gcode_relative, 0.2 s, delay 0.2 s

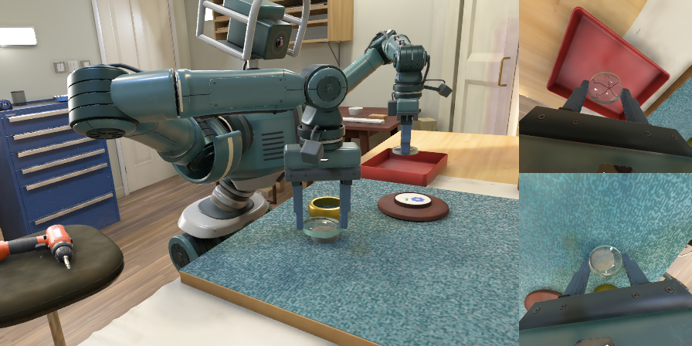R 377 -266 54, -1 -1 -100, -81 -58 1, 58. L 345 197 70, 0 0 -100, 35 -94 0, 58. Base. Camera 671 -759 314, -62 73 -30, 77 63 -6

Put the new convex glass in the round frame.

T1 G91 G1 X11.2 Y26.6 Z10.4 A0.0 B0.0 C0.0 S54.7
T2 G91 G1 X0.0 Y0.0 Z0.0 A0.0 B0.0 C0.0 S53.5
